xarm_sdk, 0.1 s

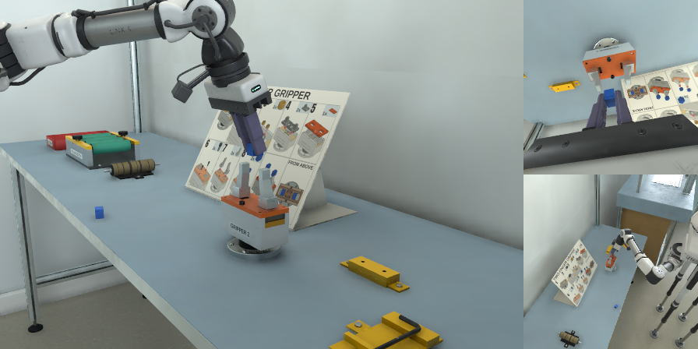R 721 87 991, 36 2 -93, -5 100 0, 16. Base. Camera 263 -594 1141, 55 80 -24, 82 -57 0
arm.set_servo_cartesian([721.0, 87.1, 991.4, 179.9, 21.3, -177.2])
arm.set_gripper_position(125)
base.move(0.0, 0.0, 0.0)

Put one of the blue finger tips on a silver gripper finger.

arm.set_servo_cartesian([724.7, 66.4, 983.3, 180.2, 21.7, -179.1])
arm.set_gripper_position(2)
base.move(0.0, -0.1, 0.0)
